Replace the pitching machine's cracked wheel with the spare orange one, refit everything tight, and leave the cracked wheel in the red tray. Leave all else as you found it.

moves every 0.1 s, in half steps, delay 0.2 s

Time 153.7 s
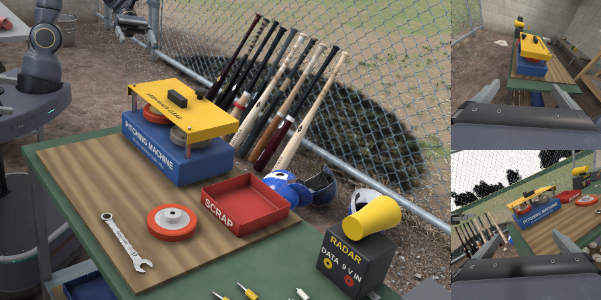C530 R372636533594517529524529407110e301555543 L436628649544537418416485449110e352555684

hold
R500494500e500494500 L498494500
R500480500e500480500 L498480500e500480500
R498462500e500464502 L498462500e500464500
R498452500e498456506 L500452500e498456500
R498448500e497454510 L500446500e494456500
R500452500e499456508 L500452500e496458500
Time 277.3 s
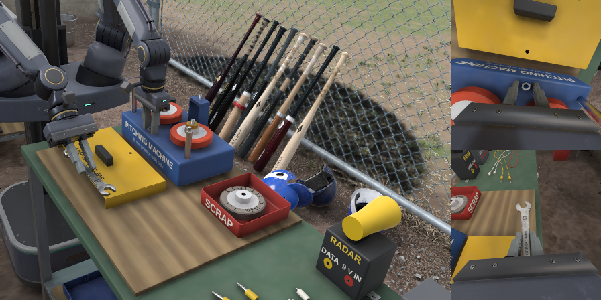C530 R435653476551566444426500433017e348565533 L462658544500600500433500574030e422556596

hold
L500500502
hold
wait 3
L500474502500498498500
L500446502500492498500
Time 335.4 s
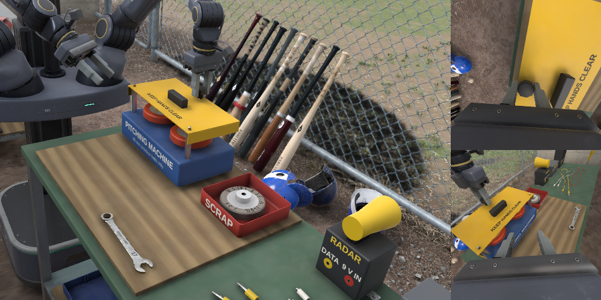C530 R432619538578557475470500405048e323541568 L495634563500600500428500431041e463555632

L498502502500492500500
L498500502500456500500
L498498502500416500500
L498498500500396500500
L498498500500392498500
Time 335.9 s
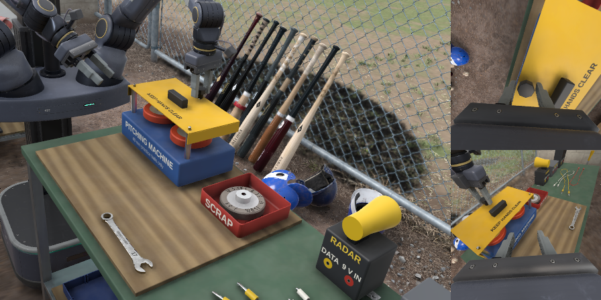C530 R432619538578557475470500405048e324541568 L495634563500600500461500408042e462555632

L498498500500390500500
L498498502500392500500
L498500502500394500500
L498500502500392500500
L498498502500392500500
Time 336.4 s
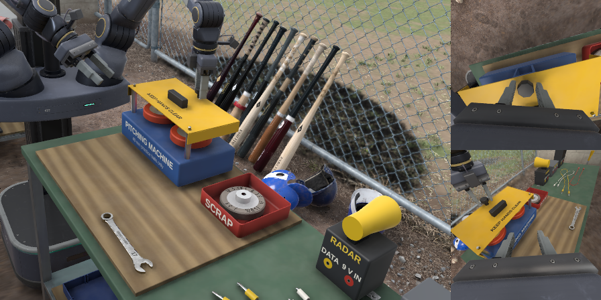C530 R432619538578557475470500405048e324541568 L495634563500600500556500417042e458553629

L498498500500392500500
L498498500500392500500
L498498500500390500500
L498498502500390500500
L498498502500390500500
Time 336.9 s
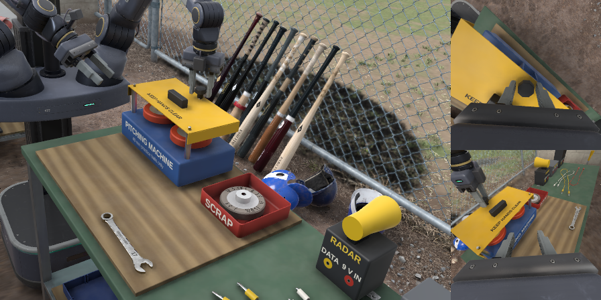C530 R432619538578557475470500405048e324541568 L495634563500600500600500492042e454551626

L498498502500392500500
L498498500500392500500
L498500500500390500500
L498500502500392500500
L498498502500390500500e478498478
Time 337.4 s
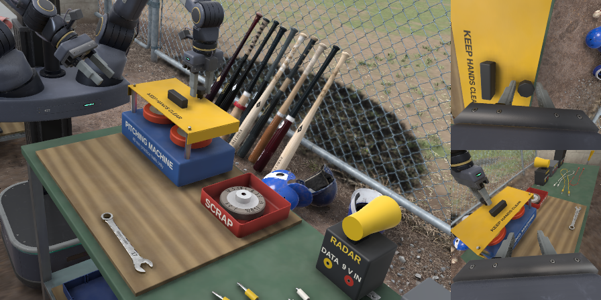C530 R432619538578557475470500405048e324541568 L495634563500600500552500585042e450550622

L500498502500392500500
L498498500500392500500
L498498500500392500500
L498498502500394500500
L500498502500392500500
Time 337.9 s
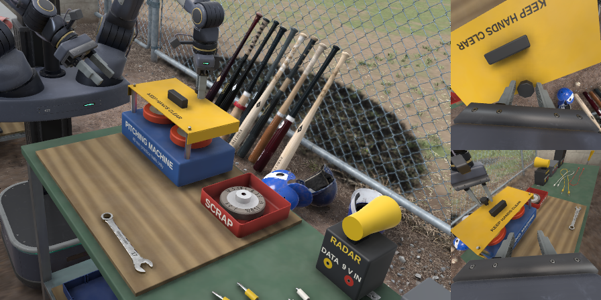C530 R432619538578557475470500405048e324541568 L495634563500600500466500594042e444550617

L498500502500392500500
L498500500500390498500
L498498502500392498500
L500498502500392500500
L500498502500390500500
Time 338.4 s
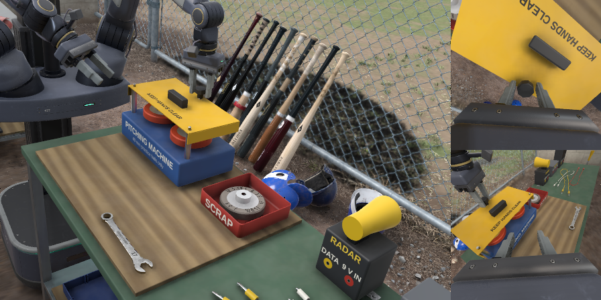C530 R432619538578557475470500405048e324541568 L495634563500600500401500513042e439550612

L498500500500390500500
L498498500500392500500e471512466
L498498502500400500500e462520453
L498498502500436498500
hold
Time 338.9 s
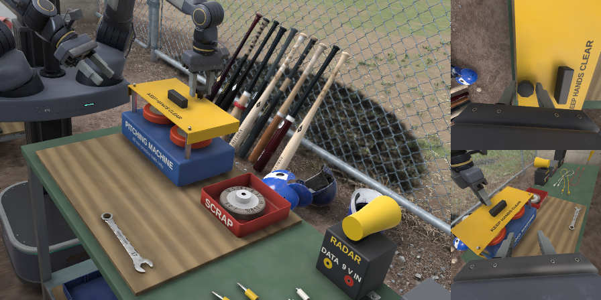C530 R432619537578557475470500405048e323541568 L495634563500600500431500427042e431553603

hold
L500500502500500500460
L500500502500500500460
L500498502500500500460
hold
L498498500500500500490
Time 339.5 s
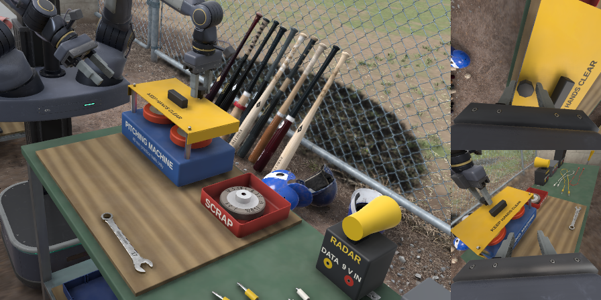C530 R432619538578557475470500405048e323541568 L495634563501600500434500425033e430554602

L498498500500500500490
L498498500500500500490
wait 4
L498498502500544500500
L498498502500590500500
L498498500500610500500
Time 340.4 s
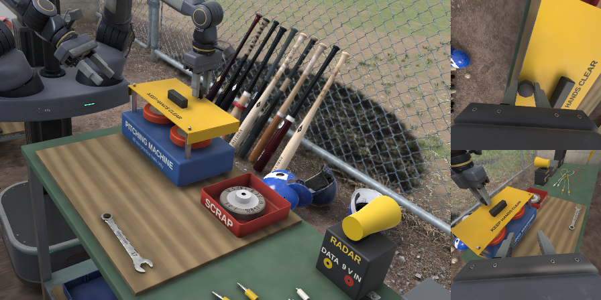C530 R432619538578557475470501405048e324541568 L495634563500600500427500432032e430553603

L498498500500610500500
L498498500500610500500
L498498500500610500500
L498498500500610500500
L498498500500608500500
